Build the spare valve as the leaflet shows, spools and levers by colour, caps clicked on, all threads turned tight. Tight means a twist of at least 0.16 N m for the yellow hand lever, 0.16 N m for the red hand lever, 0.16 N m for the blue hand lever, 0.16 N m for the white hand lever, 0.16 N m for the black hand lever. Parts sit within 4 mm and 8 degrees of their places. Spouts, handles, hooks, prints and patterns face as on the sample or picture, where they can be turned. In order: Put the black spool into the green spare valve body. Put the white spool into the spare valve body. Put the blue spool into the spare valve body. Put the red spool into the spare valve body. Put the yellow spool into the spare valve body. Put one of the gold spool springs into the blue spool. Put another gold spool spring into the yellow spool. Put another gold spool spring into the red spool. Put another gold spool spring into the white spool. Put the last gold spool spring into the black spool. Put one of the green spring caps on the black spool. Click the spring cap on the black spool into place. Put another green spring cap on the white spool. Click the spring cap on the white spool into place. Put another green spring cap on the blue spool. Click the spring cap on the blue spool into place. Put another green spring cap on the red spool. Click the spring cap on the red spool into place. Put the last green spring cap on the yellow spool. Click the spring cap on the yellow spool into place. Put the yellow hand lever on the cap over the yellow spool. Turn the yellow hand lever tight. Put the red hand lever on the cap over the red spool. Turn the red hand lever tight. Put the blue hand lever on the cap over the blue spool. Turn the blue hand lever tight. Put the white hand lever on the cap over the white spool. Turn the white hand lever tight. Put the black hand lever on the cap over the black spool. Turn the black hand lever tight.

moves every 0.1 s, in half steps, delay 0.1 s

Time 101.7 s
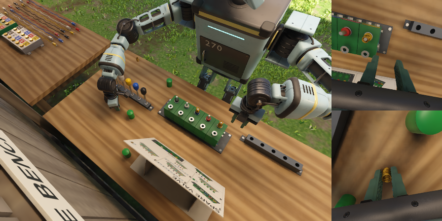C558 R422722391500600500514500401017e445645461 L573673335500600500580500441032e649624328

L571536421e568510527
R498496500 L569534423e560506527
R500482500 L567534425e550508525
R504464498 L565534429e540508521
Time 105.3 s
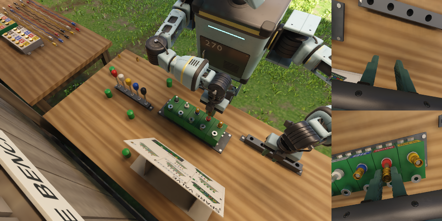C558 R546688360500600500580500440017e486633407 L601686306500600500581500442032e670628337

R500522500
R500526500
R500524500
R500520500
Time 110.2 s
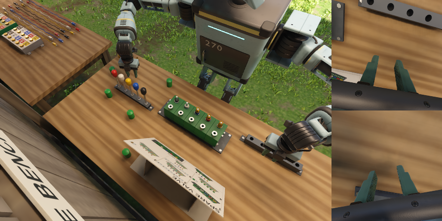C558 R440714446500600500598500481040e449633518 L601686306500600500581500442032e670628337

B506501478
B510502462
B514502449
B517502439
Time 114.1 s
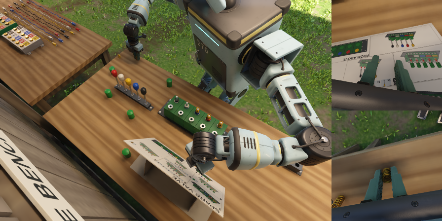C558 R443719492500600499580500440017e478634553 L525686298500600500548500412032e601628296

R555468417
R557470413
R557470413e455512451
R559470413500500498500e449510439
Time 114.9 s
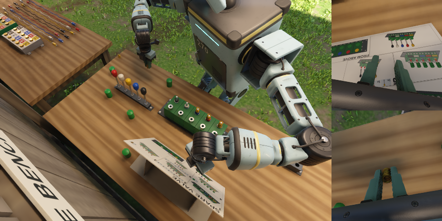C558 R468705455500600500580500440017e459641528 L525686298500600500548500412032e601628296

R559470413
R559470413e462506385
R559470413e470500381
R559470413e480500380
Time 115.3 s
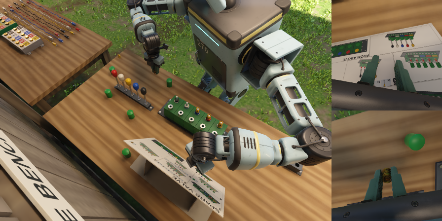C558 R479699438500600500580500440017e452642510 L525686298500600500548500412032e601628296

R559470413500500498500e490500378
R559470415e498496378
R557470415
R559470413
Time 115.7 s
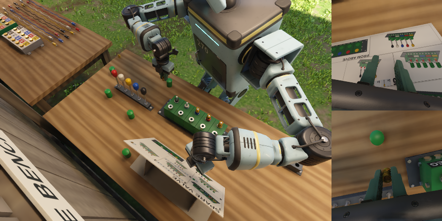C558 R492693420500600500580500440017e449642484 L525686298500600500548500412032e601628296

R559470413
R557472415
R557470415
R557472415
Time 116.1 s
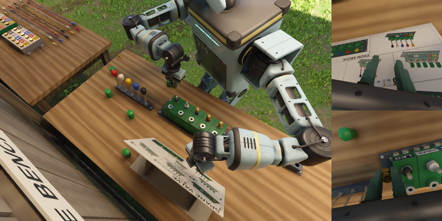C558 R505686401500600500580500439017e455640458 L525686298500600500548500412032e601628296

R557484417
R551500427
R531518453e531500457
R512528480
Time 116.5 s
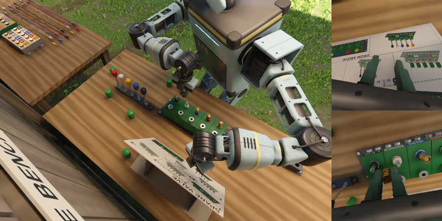C558 R517683383500600500580500439017e465638439 L525686298500600500548500412032e601628296

R502520496
R500508502
hold
hold
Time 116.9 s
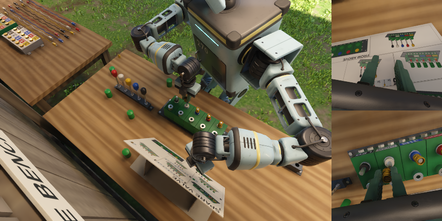C558 R519687380500600499580499440017e467639437 L525686298500600500548500412032e601628296

R502506496
R504510494502500502500
R506514494
R506518494
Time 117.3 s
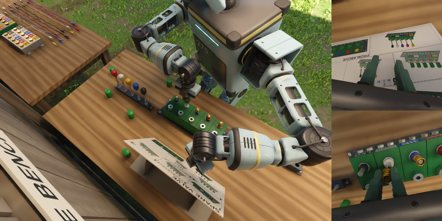C558 R519688380500600500580500440017e468639436 L525686298500600500548500412032e601628296

R502522498
R500528500
R500538500500500500500
R500540502
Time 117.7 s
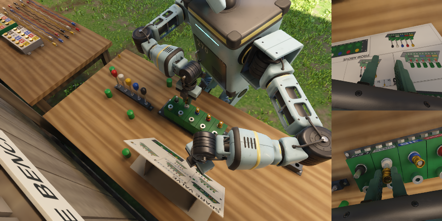C558 R520691379499600499580500439018e469641436 L525686298500600500548500412032e601628296

R502532504
hold
hold
hold
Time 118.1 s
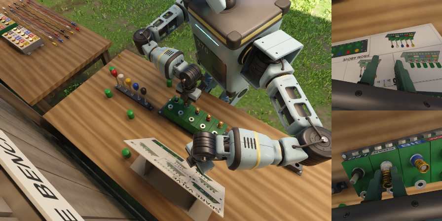C558 R520695379499600499580500440017e469643436 L525686298500600500548500412032e601628296

R498504502
R498498502
R500492502
R500486502
R500488500
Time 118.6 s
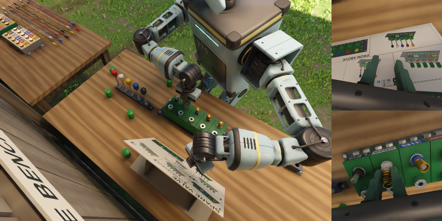C558 R520693379499600500580500440018e469642436 L525686298500600500548500412032e601628296

R500500500
hold
hold
hold
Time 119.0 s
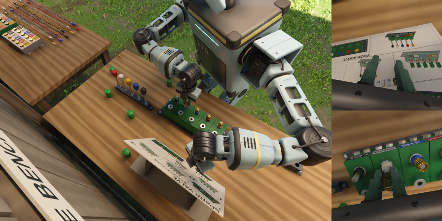C558 R520693379499600500580501440017e469642436 L525686298500600500548500412032e601628296

hold
R500498500
R500490500
R500482500498500500500
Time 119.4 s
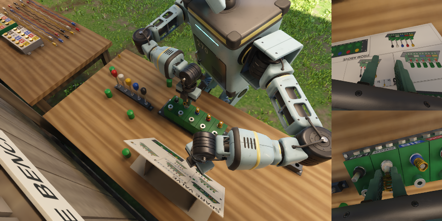C558 R520693379499600500580501440017e469642436 L525686298500600500548500412032e601628296

R500486500494496502500
R500494502490492504500
R498498500484488506500
R498500500478484508500
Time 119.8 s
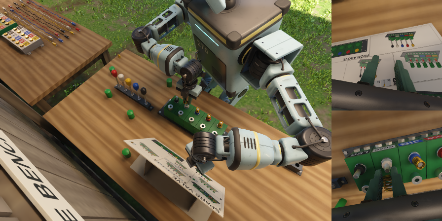C558 R520691379497600494582499443017e468641437 L525686298500600500548500412032e601628296

R500502500476482510500
R500502500478484510500
R498502498478484510500
R498502500478482510500
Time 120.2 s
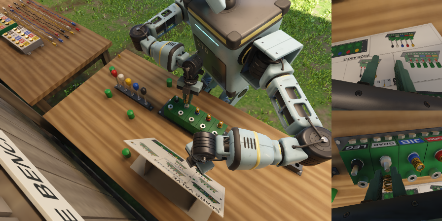C558 R520691379492597477589496454017e465641440 L525686298500600500548501412032e601628296

R500502500476482510500
R500502500476484510500
R500502500478484510500
R500502500478484508500
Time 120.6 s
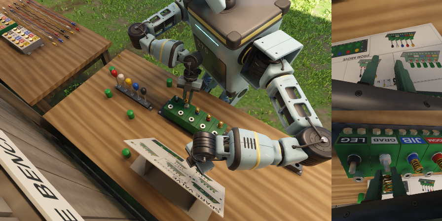C558 R520691379490590458594496467017e462641444 L525686298500600500548501412032e601628296

R500500500478482508500
R500500500476482510500
R502500502478484510500e490502520
R502500502480486508500
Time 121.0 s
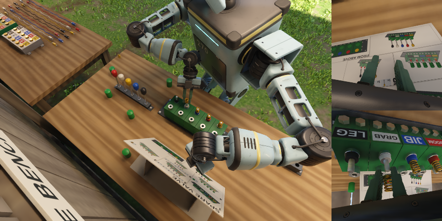C558 R520691379491581442598497481017e459643449 L525686298500600500548501412032e601628296

R502500500484488506500
R500500500490492504500
R500500500496496502500
hold
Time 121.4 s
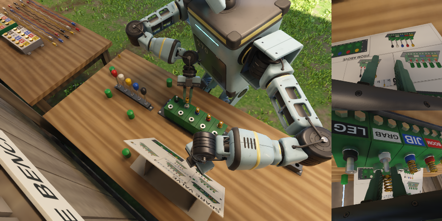C558 R520691379493574434599500489017e458643453 L525686298500600500548500412032e601628296

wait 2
R502502500
R504506500
R504510500
R502510500
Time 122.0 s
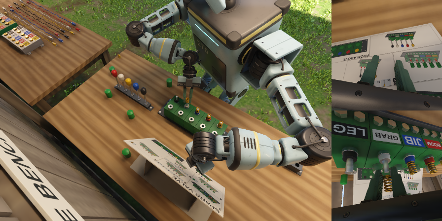C558 R521692379493574434599500489017e458645453 L525686298500600500548500412032e601628296

R500508500
R498508500
R498506500
hold
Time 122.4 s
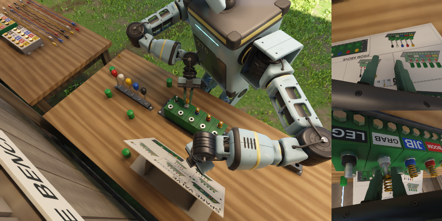C558 R521694379493574434599500489017e458646453 L525686298500600500548500412032e601628296

hold
R502504500
R502508500
R500510500
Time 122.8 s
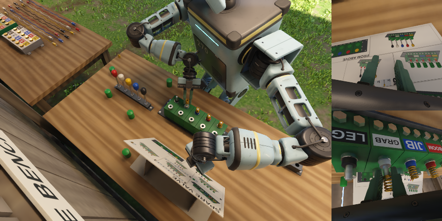C558 R521695379493574434599500489017e458646453 L525686298500600500548500412032e601628296

R500508500
R500504500
R500500500500500500515
R500500500
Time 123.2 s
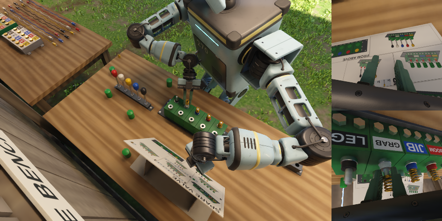C558 R521696379493574434599500489019e458647453 L525686298500600500548500412032e601628296

hold
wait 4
R500498500
R500482500
R500462500e496470494
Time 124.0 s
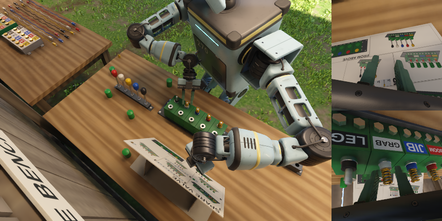C558 R521695379493574434599500489032e458646453 L525686298500600500548500412032e601628296

R496434502e492450496
R490410506e486436504
R470408522502502500500e478432530
R447424537506506498500e471438558
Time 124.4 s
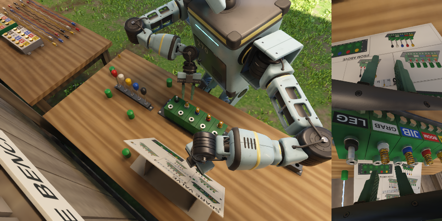C558 R520682380492574434599500489032e456637453 L525686298500600500548500412032e601628296

R427458551510508498500e469454583
R415494561514510498500
R411518565516510496500
R409528565514510496500
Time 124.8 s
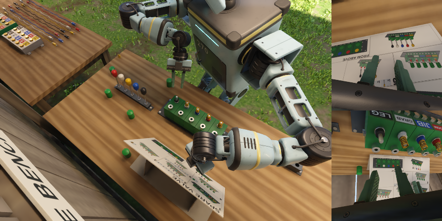C558 R503673392489580441598500482032e449628477 L525686298500600500548501412032e601628296

R411532565514510498500e492502610
R413532565514510498500e502498604
R413532563512510496500e508500600
R413534565512510496500e514502594
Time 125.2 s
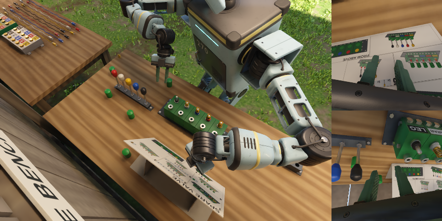C558 R486679404487585449597500476032e448628495 L525686298500600500548501412032e601628296

R413534567514510496500
R413530567514510496500
R417534571514510496500
R421532573512510496508
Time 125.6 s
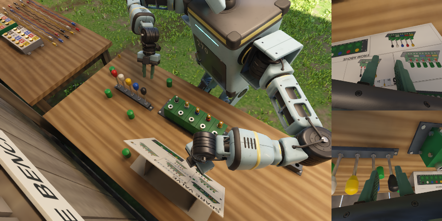C558 R465687421487591460595499468032e453629518 L525686298500600500548501412032e601628296

R425532579514512496500e527498562
R427532583514510496500e527496556
R431530585512510496500e529498552
R437532589512510494500
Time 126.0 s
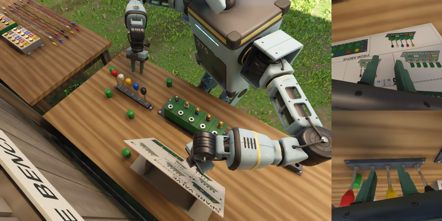C558 R450693435487594469592500462040e458629529 L525686298500600500548501412032e601628296

R438528591512510494500
R440530591514510494500
R440530591514510494500
R440530591512510494500
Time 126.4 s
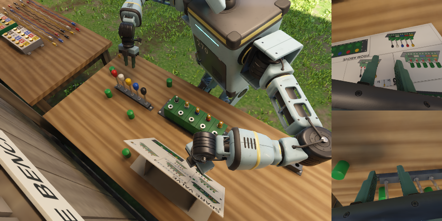C558 R435700457490598480589499454040e465631540 L525686298500600500548501412032e601628296

R440530591512510494500
R442530593512510494500e510498512
R442528591512510494500
R440528591512510494500
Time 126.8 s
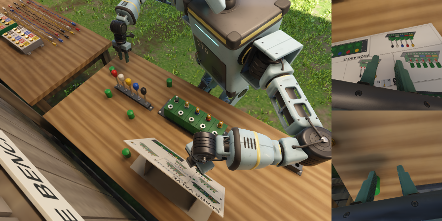C558 R424706475494599488586499448040e468631543 L525686298500600500548500412032e601628296

R442528591512510494500
R449526583512508494500
R461520561508506496500
R473514540506504498500
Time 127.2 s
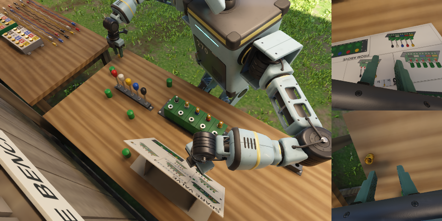C558 R411712494499600497582499442040e468632543 L525686298500600500548500412032e601628296

R488506518
hold
R500500500500502500500
hold
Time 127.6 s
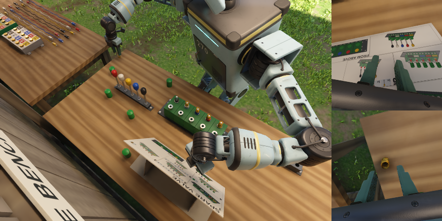C558 R408714499500600499581500441040e467633542 L525686298500600500548500412032e601628296

R500500500
hold
R502506506
R506514510
R506528510
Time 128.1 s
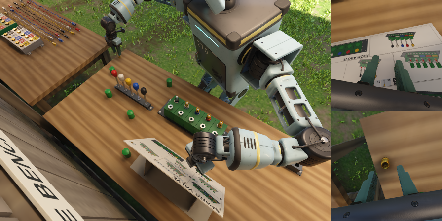C558 R408715500500600499580500440040e467633543 L525686298500600500548500412032e601628296

R504538506
R502534504
R500522502e494500492
R500510500
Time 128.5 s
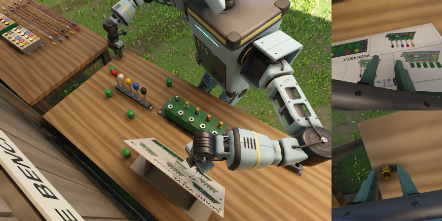C558 R409721502500600499580500440040e467635542 L525686298500600500548500412032e601628296

R500502498500498500500
hold
R500500500500500500460
hold
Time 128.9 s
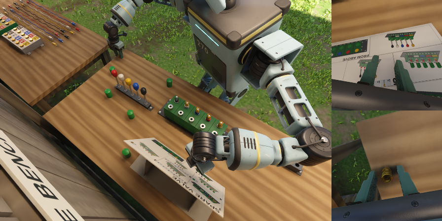C558 R409723501500600499581500441039e466635541 L525686298500600500548500412032e601628296

hold
hold
R500496500
R500484498
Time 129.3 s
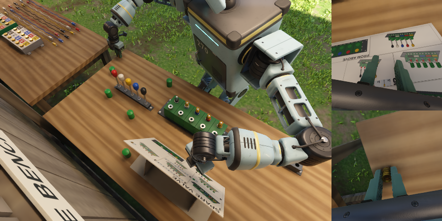C558 R409723502500600499580500441017e466635541 L525686298500600500548500412032e601628296

R506472490
R529468464
R553470441
R565472427
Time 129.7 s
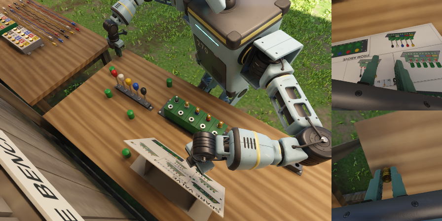C558 R413717496500600499580500441017e468633543 L525686298500600500548500412032e601628296

R567474421500500498500
R567476419
R569478419e484492482
R567476421e480490476
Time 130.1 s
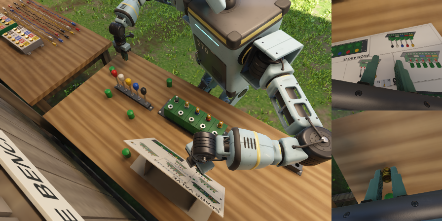C558 R426712481500600500580500441017e467632542 L525686298500600500548500412032e601628296

R567476421e476494470
R569476419e473498462
R569476421e471498458
R567474421e469496447
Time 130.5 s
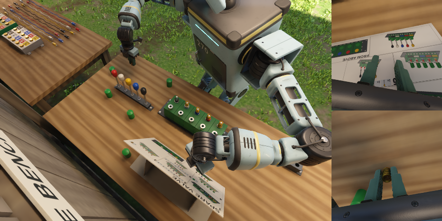C558 R441707464499600500580500441017e462631536 L525686298500600500548500412032e601628296

R567476421500500498500e465494437
R567476421
R569478421
R567474419
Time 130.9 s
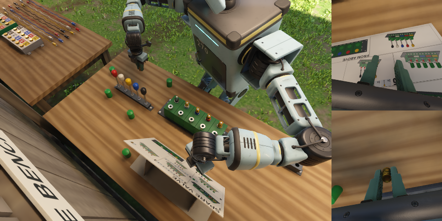C558 R456701447500600500580500441017e455630522 L525686298500600500548500412032e601628296

R569476419
R567476421e480490406
R569476421e484488400
R569476421e490490400
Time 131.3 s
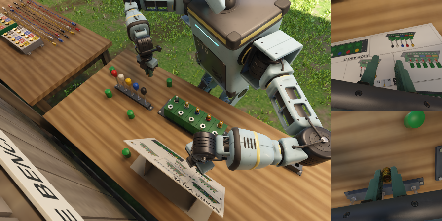C558 R471696430500600500580500441017e449629503 L525686298500600500548500412032e601628296

R569478421500500498500e498494394
R567472419e506488394
R569476421e514490394
R567476421e520490398
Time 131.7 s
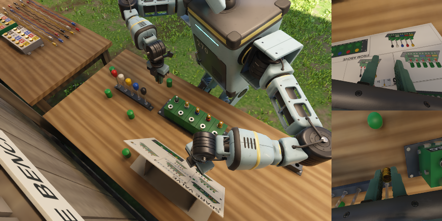C558 R486691413500600500580500440017e448627479 L525686298500600500548500412032e601628296

R567476423e528490400
R567476423e534490405
R561482431e535492415
R543500453
